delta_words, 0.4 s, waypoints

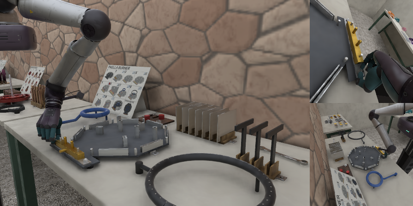R -386 349 893, -1 100 0, 5 0 -100, 3, tips 18 32 106, 19 57 108, 7 44 74, -10 40 66, -21 39 59. Base. Camera 1189, 0 22 98, 100 2 0

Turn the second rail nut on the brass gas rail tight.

R left 1 away 1 cw 24 close 3t502518490i503482488m500500494r500500495l501501496 B500500500
